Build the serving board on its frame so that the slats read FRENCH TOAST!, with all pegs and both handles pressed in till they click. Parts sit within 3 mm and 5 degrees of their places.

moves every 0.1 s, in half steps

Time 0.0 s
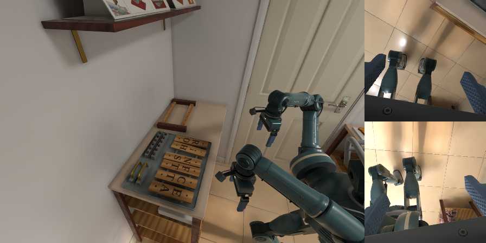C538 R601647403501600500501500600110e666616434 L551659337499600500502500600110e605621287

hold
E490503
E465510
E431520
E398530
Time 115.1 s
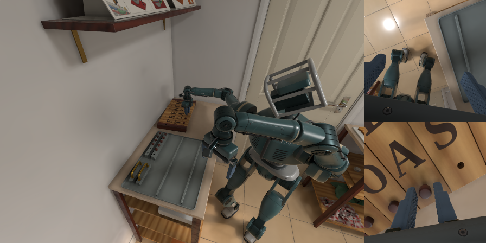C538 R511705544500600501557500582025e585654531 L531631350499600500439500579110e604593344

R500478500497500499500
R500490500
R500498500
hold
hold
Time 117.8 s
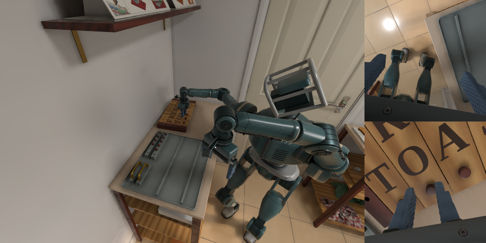C538 R502702527500600500552500585029e577653530 L531631350499600500439500579110e604593344

R447500402500490500500e437496489
R446500400500490500500e432496484
R447500402498490501500
R447500402498490501500
R448498401500490500500
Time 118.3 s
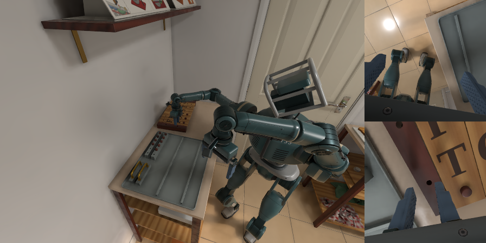C538 R488702501500600500544500590029e559651526 L531631350499600500439500579110e604592344

R446498400500490500500
R446500400500490500500
R446500400498490501500
R448500401498488501500
R447498402500488500500
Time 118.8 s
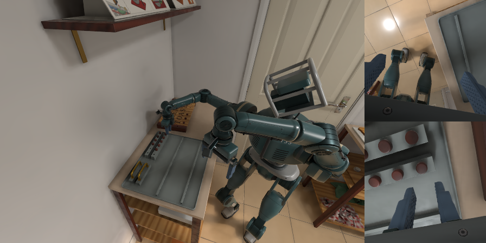C538 R475702478500600500537500593029e538647514 L531631350499600500439500579110e604592344

R447498402500490500500
R447500399499490503500
R449500402499490503500e440486423
R452498412500492500500e446484422
R461498428500492500500
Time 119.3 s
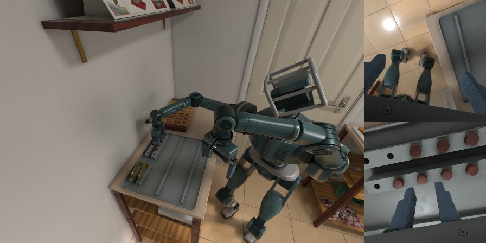C538 R461701450500600500527500596029e521644495 L531631350499600500439500579110e604592344

R472500449
R484500470
R493500488
hold
hold
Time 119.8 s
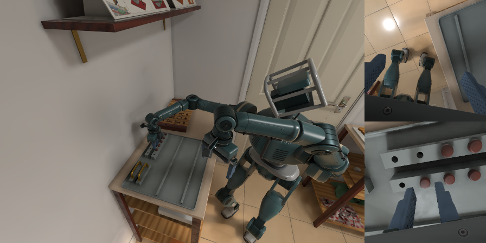C538 R457701443500600500525500597029e517644487 L531631350499600500439500579110e604593344

R500510500501498502500
R499520498
R499528498500498500500
R499528498
R500524500
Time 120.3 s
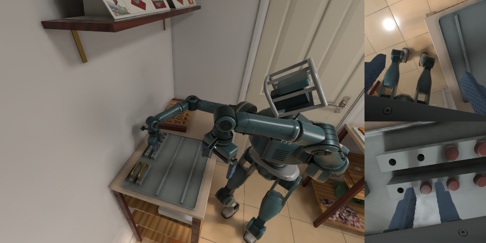C538 R457706442500600500524500597029e517645487 L531631350499600500439500579110e604593344

R500518500
R500510500
hold
hold
R500500500500500500471
hold
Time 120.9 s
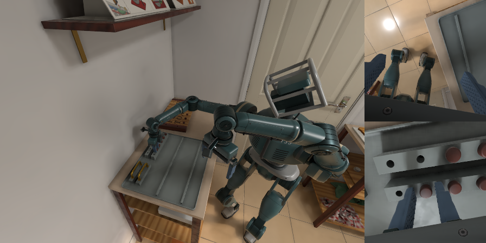C538 R457709442500600500524500597029e517646487 L531631350499600500439500579110e604593344

hold
hold
hold
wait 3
R500478500
R500456500
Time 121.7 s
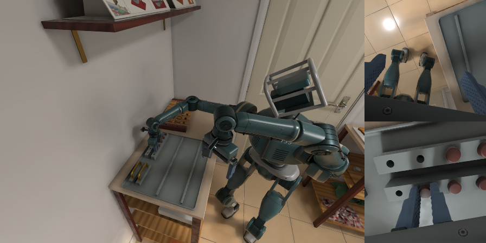C538 R457708442500600500524500597016e517646487 L531631350499600500439500579110e604593344

R500444500
R503448505
R517460532500504500500
R532472562500508500500
R542488589500512500500
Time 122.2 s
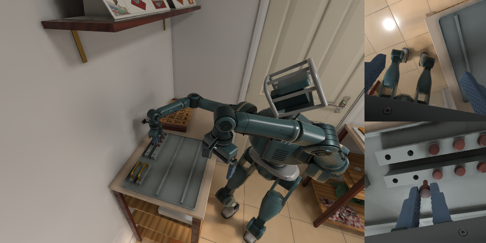C538 R460696448499600500526500596016e520643493 L531631349499600500439500579110e604593344

R548496601500514500500
R551502607500516500500
R553502606499516498500
R552502604501514497500
R551500602502514499500
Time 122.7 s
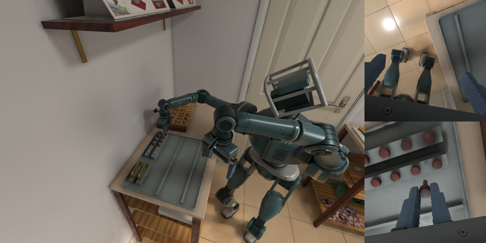C538 R471695472499600499538501593016e537647513 L531631350499600500439500579110e604593344

R551500607502514499500e575522550
R550502605500514500500e571524543
R552502604499514498500e570524537
R553502606499516498500
R553500606500516500500
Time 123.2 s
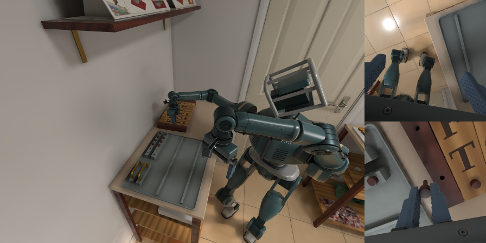C538 R485695500500600499549501587016e557653525 L531631350499600500439500579110e604593344

R550502605502514499500
R550502605502514499500
R552500604500514500500
R553500606500514500500
R552500604500514500500e553484510
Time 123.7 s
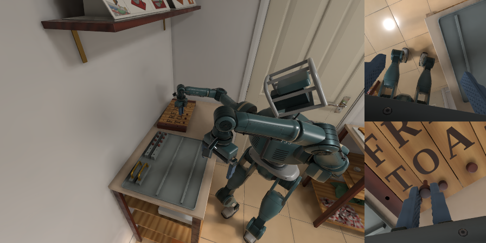C538 R499696530499600499561501579016e574654530 L531631350499600500439500579110e604593344

R551502602502514499500e543472508
R550500600502514499500e537480505
R545500592500514500500
R538500577500512500500
R528502555500508500500
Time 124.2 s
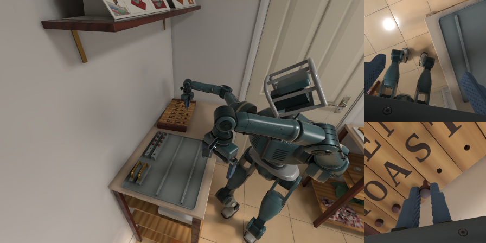C538 R511696554500600499570501571016e582650531 L531631350499600500439500579110e604593344

R515500533
R506500515502502499500
hold
hold
hold
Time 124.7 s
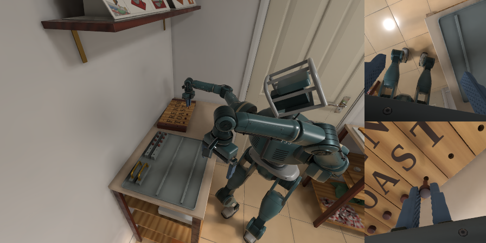C538 R513696559500600500572500570016e583649531 L531631350499600500439500579110e604593344

R504512498
R505522497
R504528498
R502526499e506514499
R500522500e504518498
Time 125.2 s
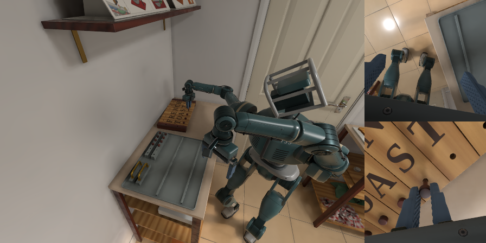C538 R514700558500600500572500570016e584651531 L531631350499600500439500579110e604593344

R501516502e502510499
R500514500
R500516500
R500518500
R500518500
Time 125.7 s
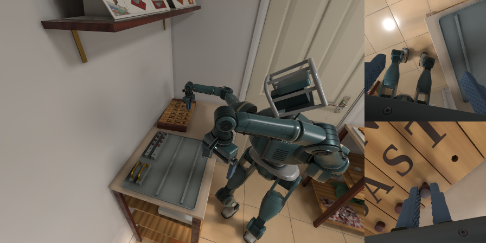C538 R514704559500600500572500570016e584652531 L531631349499600500439500579110e604592344

R500514500
hold
hold
R500508500500500500500
hold
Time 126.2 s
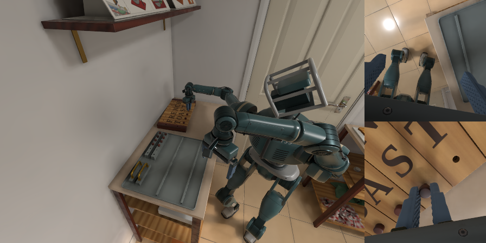C538 R514705559499600500572500570016e584653531 L531631349499600500439500579110e604593344

hold
R500508500500500500510
R500508500500500500509
hold
R500498500
